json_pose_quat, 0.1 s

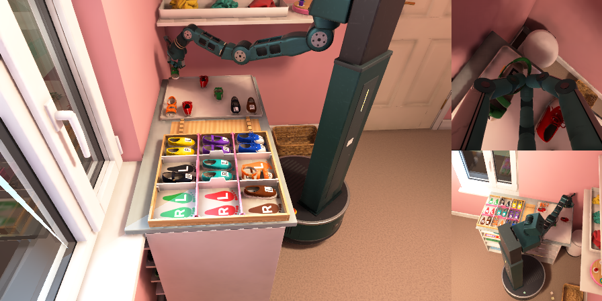R 719 295 108, 44 -24 -87, -48 -88 0, 0, tips 0 -10 152, 6 4 150, -6 4 150. Base. Camera -562 1078 758, 57 -50 -65, -66 -75 -1
{"arm": {"position": [0.719, 0.295, 0.108], "rotation": [0.064, 0.936, -0.239, 0.249], "gripper": 0.000, "thumb": [0.000, -0.010, 0.152], "index": [0.006, 0.004, 0.150], "middle": [-0.006, 0.004, 0.150]}, "base": [0.000, 0.000, 0.000]}

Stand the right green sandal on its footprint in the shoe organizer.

{"arm": {"position": [0.709, 0.304, 0.112], "rotation": [0.062, 0.939, -0.231, 0.249], "gripper": 0.028, "thumb": [0.000, 0.018, 0.132], "index": [-0.021, -0.015, 0.125], "middle": [0.020, -0.014, 0.126]}}
